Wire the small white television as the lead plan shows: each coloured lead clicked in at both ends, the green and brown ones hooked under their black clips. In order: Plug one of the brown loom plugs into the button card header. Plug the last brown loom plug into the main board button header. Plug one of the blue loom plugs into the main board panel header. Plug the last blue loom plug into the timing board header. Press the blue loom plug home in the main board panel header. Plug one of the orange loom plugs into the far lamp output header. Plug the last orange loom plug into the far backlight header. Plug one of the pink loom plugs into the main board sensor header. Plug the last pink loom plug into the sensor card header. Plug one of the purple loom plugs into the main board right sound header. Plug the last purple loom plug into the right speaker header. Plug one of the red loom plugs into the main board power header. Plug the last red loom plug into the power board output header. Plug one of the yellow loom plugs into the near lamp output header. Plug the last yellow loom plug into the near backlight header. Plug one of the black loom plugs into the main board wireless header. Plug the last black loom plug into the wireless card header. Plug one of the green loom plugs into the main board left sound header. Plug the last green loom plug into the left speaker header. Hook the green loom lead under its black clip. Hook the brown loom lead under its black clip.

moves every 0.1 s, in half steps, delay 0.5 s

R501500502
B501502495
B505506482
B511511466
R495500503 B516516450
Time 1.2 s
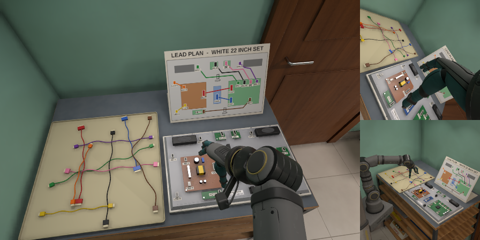C554 R518625300500600500454500589081t513490603i518589604m503590605e515576202

B519519438
B521521431
B522522430
B521521434
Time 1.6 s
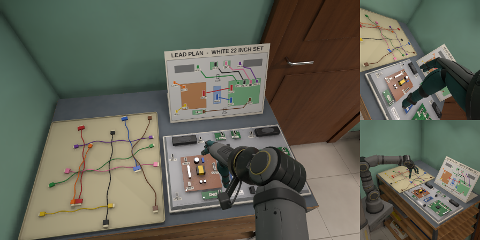C554 R520625300500600500458500591081t513490603i518589604m503590605e512576203

B518518443
B513514457
B508508474
hold
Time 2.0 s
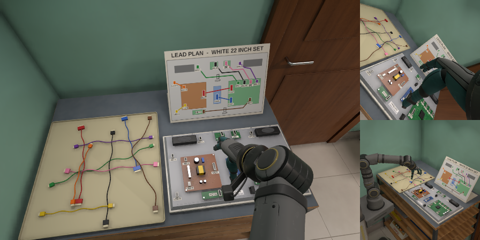C554 R527625302500600500473500596081t513490603i518589604m503590605e505576207

hold
hold
hold
hold
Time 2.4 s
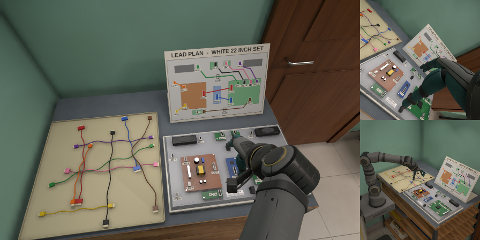C554 R533625304500600500488500599081t513490603i518589604m503590605e496576213

hold
hold
hold
hold
